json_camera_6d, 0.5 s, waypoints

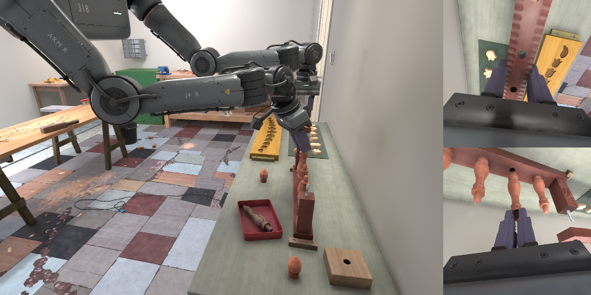R 227 -3 714, 47 75 46, -28 -37 89, 9. L 297 -124 945, 2 92 38, -97 -7 23, 35. Base. Camera 1123, -3 -92 -38
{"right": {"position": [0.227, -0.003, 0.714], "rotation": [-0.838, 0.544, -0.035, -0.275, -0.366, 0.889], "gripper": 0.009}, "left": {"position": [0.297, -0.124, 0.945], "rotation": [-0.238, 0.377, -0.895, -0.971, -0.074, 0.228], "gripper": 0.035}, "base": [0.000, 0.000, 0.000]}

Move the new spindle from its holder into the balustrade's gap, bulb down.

{"right": {"position": [0.228, 0.017, 0.721], "rotation": [-0.834, 0.551, -0.033, -0.275, -0.363, 0.890], "gripper": 0.000}, "left": {"position": [0.298, -0.125, 0.944], "rotation": [-0.238, 0.377, -0.895, -0.971, -0.073, 0.228], "gripper": 0.001}, "base": [0.000, 0.000, 0.000]}
